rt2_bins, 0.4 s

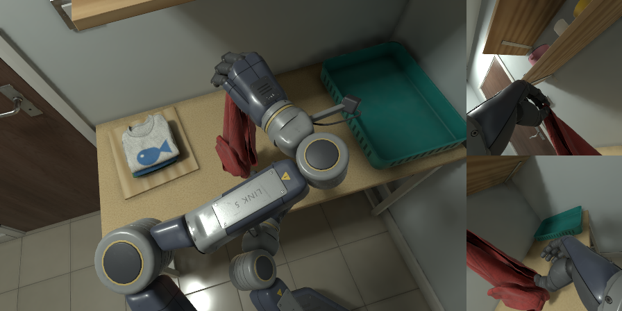R 505 31 1064, 93 9 -35, 9 -100 -3, 38, tips 15 20 124, 21 73 126, 4 73 125, -12 74 121, -27 76 109. L 607 57 1292, 74 27 -62, -58 -20 -79, 0, tips 16 -47 121, 21 -59 126, 4 -57 125, -12 -53 121, -27 -55 109. Base. Camera 243 125 1687, 46 -5 -88, -26 -96 -9

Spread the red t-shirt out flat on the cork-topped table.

0 138 133 125 128 128 128 155 128 128 128 128 128 128 128 128 128 128 128 128 128 128 128 128 128 128 128 128 128 254 128 128 128 128 128 128 128 128 128 128 128 128 128 128 128 128 128 128
